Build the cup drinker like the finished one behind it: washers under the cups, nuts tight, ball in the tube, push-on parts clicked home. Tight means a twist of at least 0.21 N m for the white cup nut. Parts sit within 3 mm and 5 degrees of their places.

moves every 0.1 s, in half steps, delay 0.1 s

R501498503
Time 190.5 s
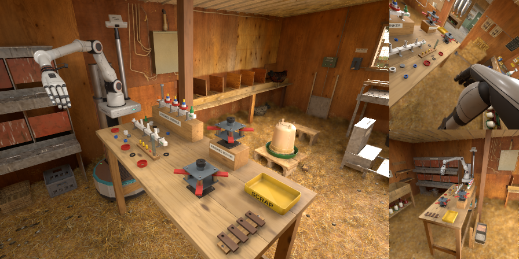C524 R296591556500600500570500428136t521485675i530648677m506649678r482650673l460647646e307515672

E491502
E468508
E436515
E404523
E377529
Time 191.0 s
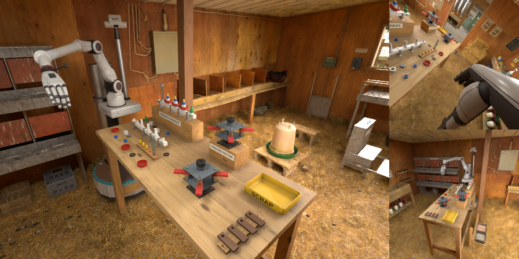C524 R296591556500600500569500428136t521485675i530648677m506649678r482650673l460647646e307515672

E364532
E364532
E378529
E404523
E440514
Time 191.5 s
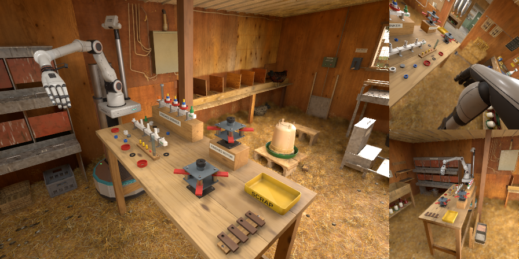C524 R296591556500600500570500428136t521485675i530648677m506649678r482650673l460647646e307515672

hold
hold
hold
hold
hold
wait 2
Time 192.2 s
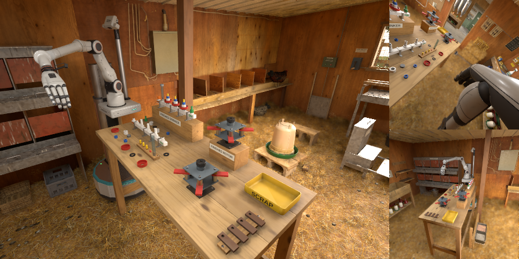C524 R296591556500600500570500428136t521485675i530648677m506649678r482650673l460647646e307515672

E508500
E524499
E546498
E570497
E594497
E617496
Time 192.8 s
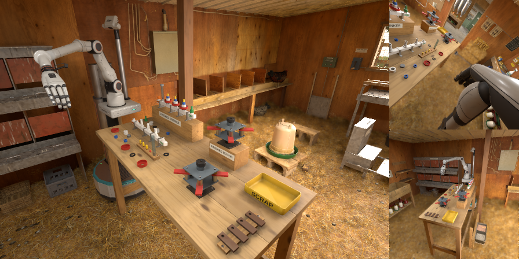C524 R296591556500600500570500428136t521485675i530648677m506649678r482650673l460647646e307515672

E636495
E652494
E664494
E674493
E678493
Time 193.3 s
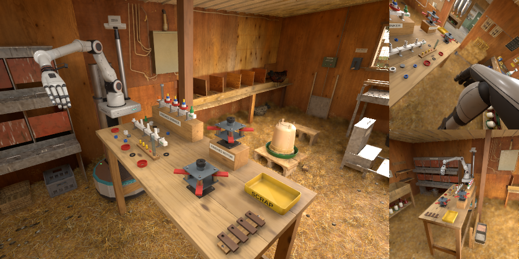C524 R296591556500600500570500428136t521485675i530648677m506649678r482650673l460647646e307515672

E679493
E676493
E668493
E656494
E640495
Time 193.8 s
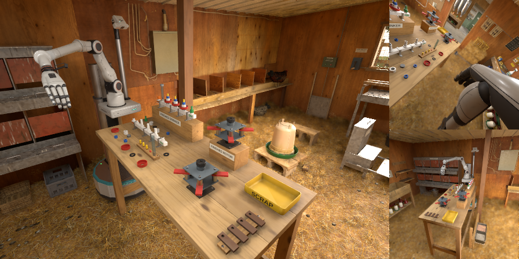C524 R296591556500600500570500428136t521485675i530648677m506649678r482650673l460647646e307515672

E620496
E598496
E574497
E548498
hold
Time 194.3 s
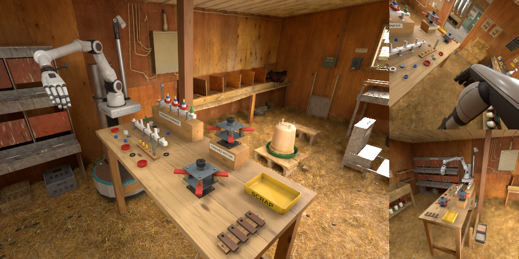C524 R296591556500600500570500428136t521485675i530648677m506649678r482650673l460647646e307515672

hold
hold
hold
hold
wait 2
B499502498
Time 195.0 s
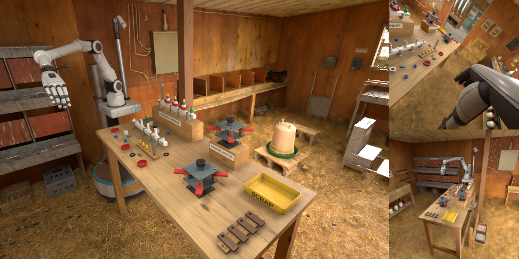C524 R296591556500600500570500428136t521485675i530648677m506649678r482650673l460647646e307515672

B497508494
B493516488
B490525481
B487534474
B484541469
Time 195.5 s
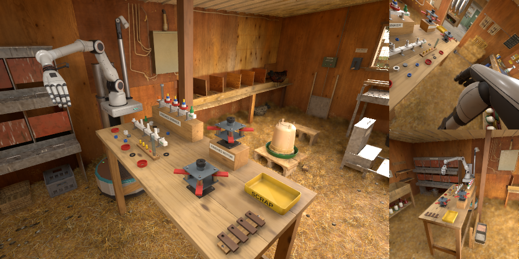C524 R293591563500600500567500426136t521485675i530648677m506649678r482650673l460647646e308515679

B482547464
B481551460
B479557455
B478560454
B476564451
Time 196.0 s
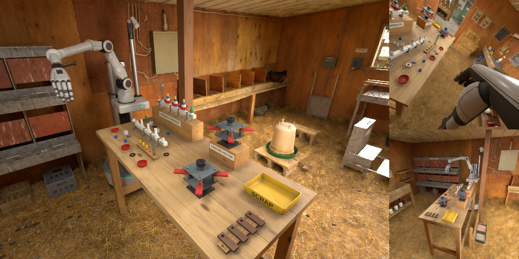C524 R284591596500600500554500416136t521485675i530649677m506649678r482650673l460647646e316515704

B476563451
B477563451
B478562451
B478560453
B479556457
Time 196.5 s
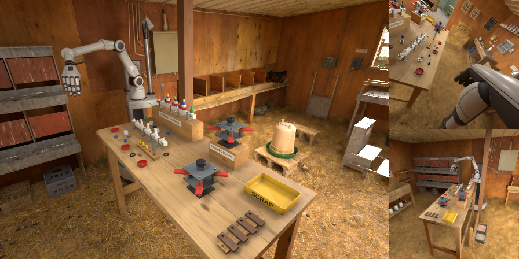C524 R280591632500600500539500408136t521484675i530648677m506649678r482650673l460647646e331515736

B480552459
B482546464
B485539470
B487533475
B490525480
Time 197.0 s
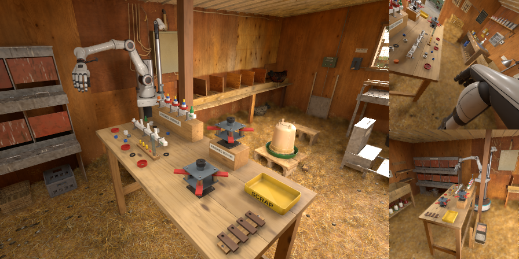C524 R282591665500600500524500403136t521484675i530648677m506649678r482650673l460647646e347515758

B494515488
B498507494
B500502498
B500503498
B499507496
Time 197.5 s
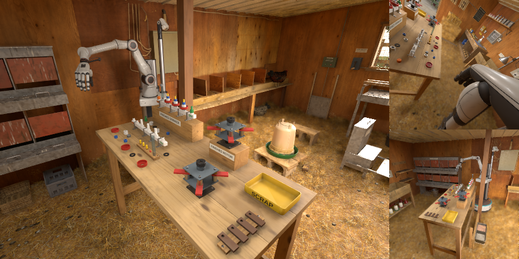C524 R282591671500600500521500402136t521484675i530648677m506649678r482650673l460647646e353515764

B498512494
B498516493
B499519491
B499521488
B498524486
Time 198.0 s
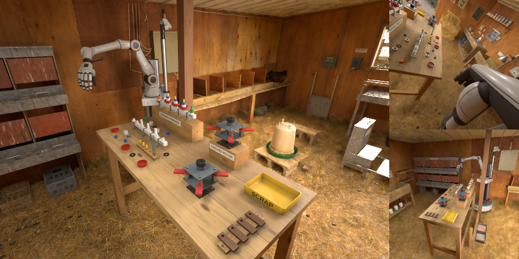C524 R286591676500600500519500402136t521484675i530648677m506649678r482650673l460647646e359515767

B498528485
B498531484
B498535482
B497538480
B497540478
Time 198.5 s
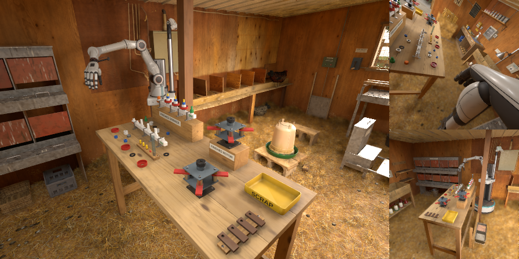C524 R294591686500600500513500401136t521484675i530648677m506649678r482650673l460647646e372515772

B497543476
B497546475
B497548474
B497552472
B497554472
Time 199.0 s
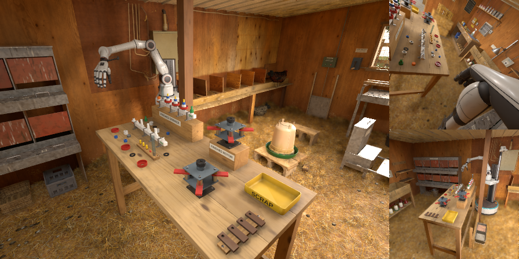C524 R309591702500600500502500400136t521484675i530648677m506649678r482650673l460647646e393515779

B496556470
B496558469
B496561467
B497564466
B497566465
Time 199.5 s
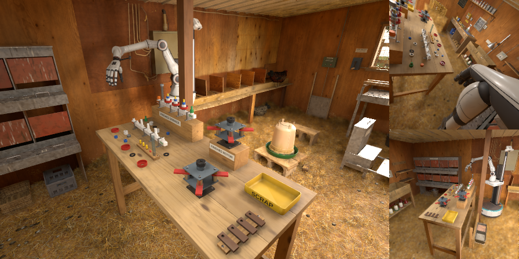C524 R327591717500600500492500400136t521484675i530648677m506649678r482650673l460647646e421515785

B496566464
B496569462
B496568463
B497571462
B497572462
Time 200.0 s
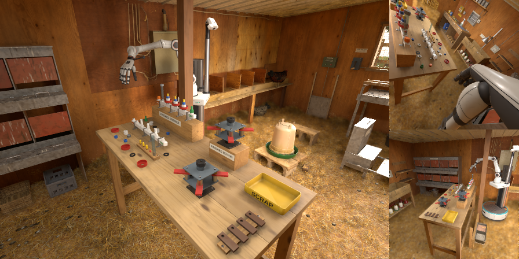C524 R352591733500600500478500403136t521484675i530648677m506649678r482650673l460647646e455515787

B496574461
B496574460
B496574460
B496575459
B496576459
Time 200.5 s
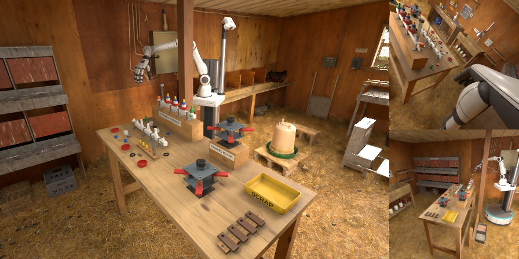C524 R385591748500600500462500408136t521484675i530649677m506649678r482650673l460647646e491515785

B496575460
B496576459
B496574460
B497575460
B497576460
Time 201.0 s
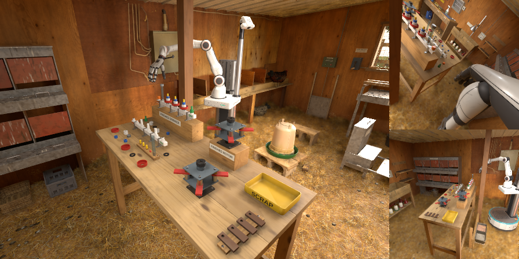C524 R417591757500600500448500415136t521484675i530649677m506649678r482650673l460647646e528515776

B496574460
B496572461
B496571462
B496572461
B496570462
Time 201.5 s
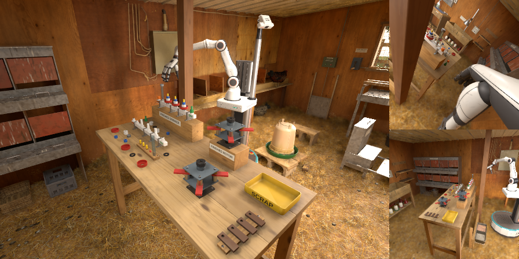C524 R450591760500600500436500424136t521484675i530648677m506649678r482650673l460647646e563515763

B496568464
B497568464
B497566464
B496564465
B496561467
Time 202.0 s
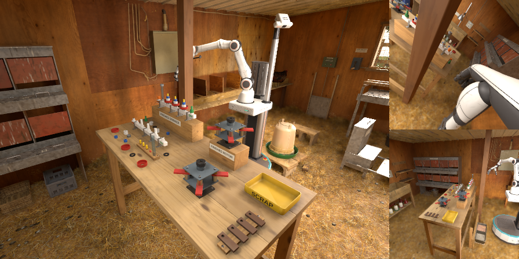C524 R480591759500600500426500433136t521484675i530648677m506649678r482650673l460647646e592515745

B497559468
B497558469
B496555471
B496552472
B497550473
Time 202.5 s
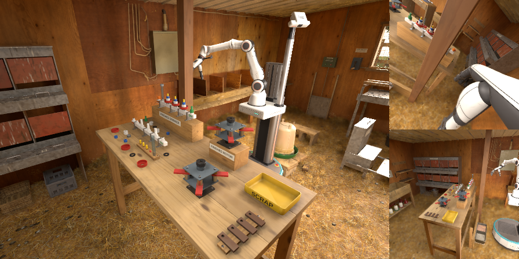C524 R505591754500600500418500443136t521484675i530649677m506649678r482650673l460647646e616515728

B497546476
B497544476
B498541478
B498538480
B497535481
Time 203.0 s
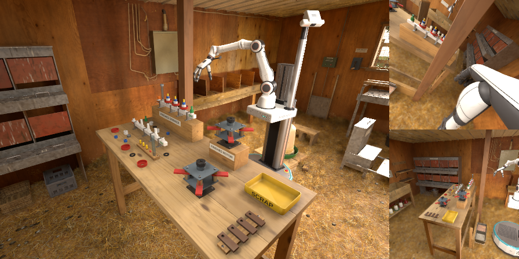C524 R524591749500600500413500450136t521484675i530649677m506649678r482650673l460647646e633515711

B497533482
B498529484
B498526486
B498522488
B499518490
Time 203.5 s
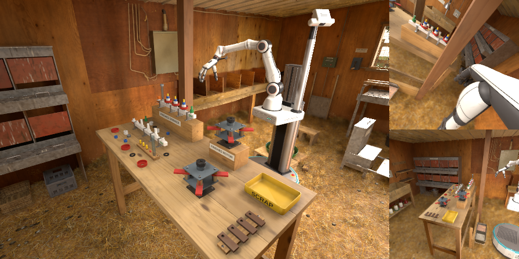C524 R537591744500600500410500456136t521484675i530648677m506649678r482650673l460647646e643515700

B499515492
B499512494
B499509495
B500506497
hold
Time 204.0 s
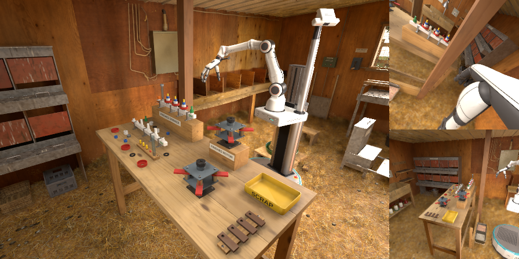C524 R542591742500600500409500458136t521484675i530648677m506649678r482650673l460647646e648515694

hold
hold
hold
hold
B499502500
B495509499
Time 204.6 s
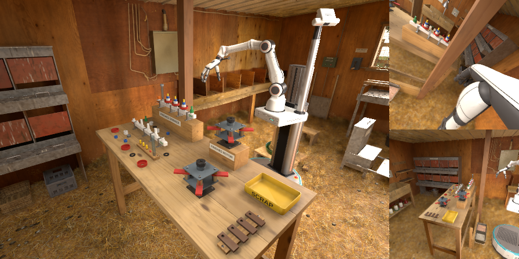C524 R542591742500600500409500458136t521484675i530648677m506649678r482650673l460647646e648515693

B490517498
B486526498
B482534497
B477541496
B474546496
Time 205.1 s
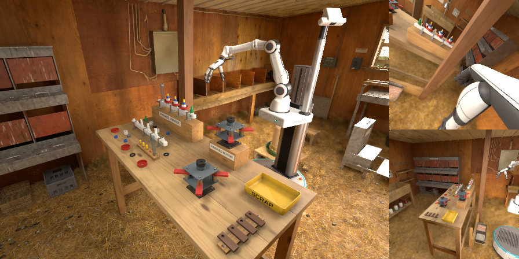C524 R552591735500600500409500459136t521484675i530649677m506649678r482650673l460647646e658515686

B472551496
B470554495
B468558494
B468559495
B468559495
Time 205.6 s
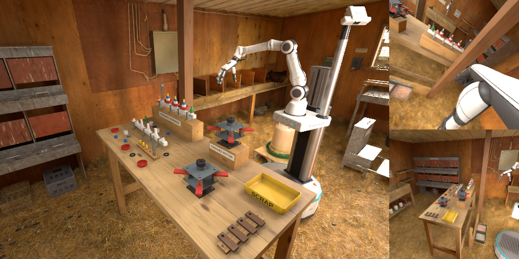C524 R580591719500600500408500460136t521484675i530648677m506649678r482650673l460647646e684515667

B469557495
B470554495
B471552495
B474548495
B477542496
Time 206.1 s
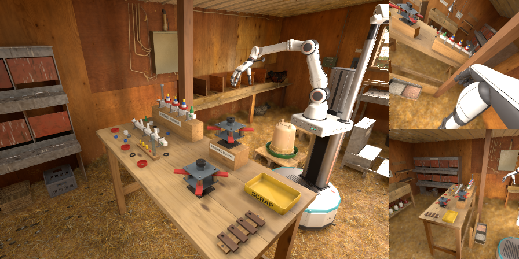C524 R609591699500600500407500462136t521484675i530648677m506649678r482650673l460647646e712515646

B481534497
B485526498
B490519498
B494511499
B498505500
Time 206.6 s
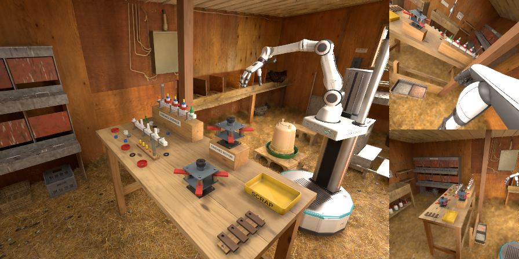C524 R626591688500600500407500463136t521484675i530648677m506649678r482650673l460647646e728515634

B499509501
B499520501
B497532502
B496542503
B495551504
